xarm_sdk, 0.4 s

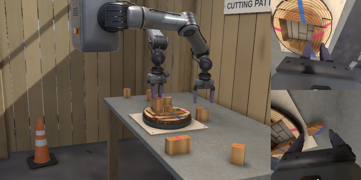R 598 -86 117, 0 -1 -100, 97 -26 0, 85. L 328 -37 153, 0 0 -100, -100 4 0, 30. Base. Camera -337 -1415 520, 36 91 -21, 93 -36 1
right.set_servo_cartesian([597.6, -86.1, 117.1, 179.8, 0.3, 75.0])
right.set_gripper_position(766)
left.set_servo_cartesian([328.5, -37.1, 153.4, -179.7, 0.0, -92.2])
left.set_gripper_position(268)
base.move(0.0, 0.0, 0.0)

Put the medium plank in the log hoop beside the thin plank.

right.set_servo_cartesian([596.8, -86.1, 85.6, 179.8, 0.3, 75.0])
left.set_servo_cartesian([327.8, -36.6, 124.6, -179.7, -0.2, -92.3])
left.set_gripper_position(197)
